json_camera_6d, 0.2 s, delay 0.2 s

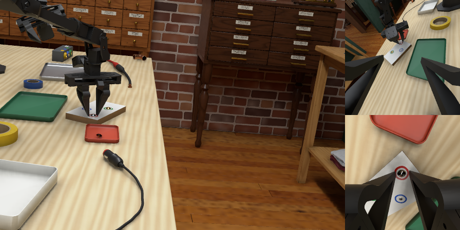R -220 -11 1297, -9 95 30, -85 8 -53, 24. L -372 -239 1440, 46 73 -51, -89 39 -24, 66. Camera 422, 10 -95 -29
{"right": {"position": [-0.220, -0.011, 1.297], "rotation": [0.524, 0.300, -0.797, -0.847, 0.083, -0.525], "gripper": 0.024}, "left": {"position": [-0.372, -0.239, 1.440], "rotation": [-0.027, -0.566, -0.824, -0.890, 0.389, -0.238], "gripper": 0.066}}

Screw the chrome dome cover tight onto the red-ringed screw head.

{"right": {"position": [-0.220, -0.011, 1.297], "rotation": [0.526, 0.297, -0.797, -0.846, 0.085, -0.526], "gripper": 0.013}, "left": {"position": [-0.372, -0.239, 1.440], "rotation": [-0.027, -0.566, -0.824, -0.890, 0.388, -0.238], "gripper": 0.066}}
